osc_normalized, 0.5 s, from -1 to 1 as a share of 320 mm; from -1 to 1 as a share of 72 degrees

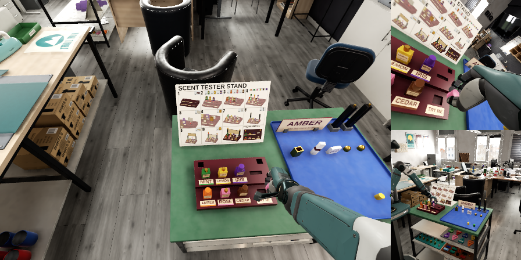R 223 472 126, 1 0 -100, 35 94 0, 10, tips 15 34 124, 24 58 125, 3 59 125. Base. Head 87 53. Camera -56 247 776, 3 61 -80, 100 -5 0

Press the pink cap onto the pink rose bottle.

[-0.358, 0.023, 0.013, 0.003, 0.000, 0.185, 1.00, 0.000, 0.000, 0.000, 0.000, 0.000, 0.000, 0.000, 0.000, 0.000, 0.000, 0.000, 0.000, 0.000, 0.000]
